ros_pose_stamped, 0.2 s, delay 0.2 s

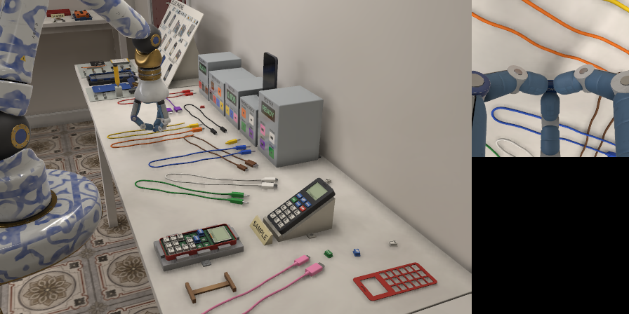R 410 255 48, 1 1 -100, 100 -9 1, 8, tips 0 -11 132, 11 6 133, -11 6 132. Base. Camera 188 -949 567, 32 83 -45, 93 -36 0
pose: {position: {x: 0.4102, y: 0.2554, z: 0.0480}, orientation: {x: 0.737, y: 0.676, z: 0.006, w: 0.002}}
gripper: {position: 0.0081}
thumb: {thumb_x: 0.0000, thumb_y: -0.0114, thumb_z: 0.1325}
index: {index_x: 0.0107, index_y: 0.0061, index_z: 0.1326}
middle: {middle_x: -0.0109, middle_y: 0.0061, middle_z: 0.1324}
base: {forward: 0.0000, left: 0.0000, turn_left: 0.000}

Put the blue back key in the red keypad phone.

pose: {position: {x: 0.4063, y: 0.1395, z: 0.0512}, orientation: {x: 0.642, y: 0.767, z: -0.001, w: 0.002}}
gripper: {position: 0.0000}
thumb: {thumb_x: 0.0000, thumb_y: -0.0024, thumb_z: 0.1256}
index: {index_x: -0.0023, index_y: -0.0009, index_z: 0.1226}
middle: {middle_x: 0.0026, middle_y: -0.0014, middle_z: 0.1219}
